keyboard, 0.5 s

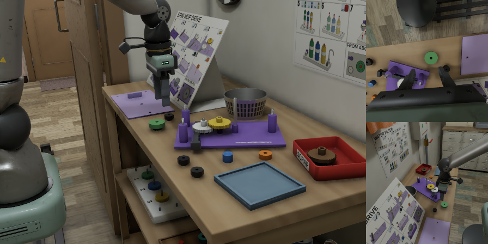R -72 321 1034, 1 100 0, -32 0 95, 60. Base. Camera 1214, -2 35 93, 100 5 0

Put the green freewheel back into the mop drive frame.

> a18 f42 w9
